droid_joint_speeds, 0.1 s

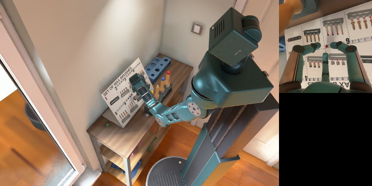R joints 59 23 93 -35 -110 -67, 278 -440 163, 24 -34 -91, 97 6 23, 32, tips 0 -24 152, 21 12 153, -21 12 153. Torso joints 802. Base. Camera 406 433 1233, -11 -63 -77, -99 16 1

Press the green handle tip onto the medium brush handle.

[-0.29, -0.39, 0.10, 0.63, -0.03, 1.61, 0.78, 0.000, 0.000, 0.000, 0.000, 0.000, 0.000, 0.000, 0.000, 0.000, 0.000, 0.000, 0.000, 0.00]
